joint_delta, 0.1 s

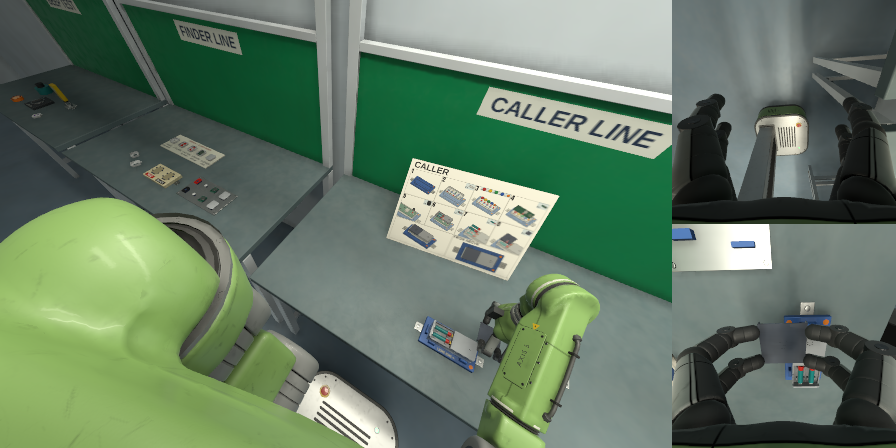R joints 3 -28 70 72 119 148 -63, 438 -215 82, 1 -1 -100, -100 1 -1, 45, tips 18 -32 132, 18 29 131, -18 29 131, -18 -31 131. L joints 93 -21 77 54 56 -143 137, 61 597 96, 0 0 -100, 99 -11 0, 126, tips 18 74 147, 18 -74 147, -18 -74 147, -18 74 147. Torso joints 709. Base. Camera 96 41 750, 53 32 -78, 52 -85 0

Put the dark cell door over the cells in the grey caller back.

R417465489549490516571485t500506499i500491496m500491497r500511496 L500500500499500500500500
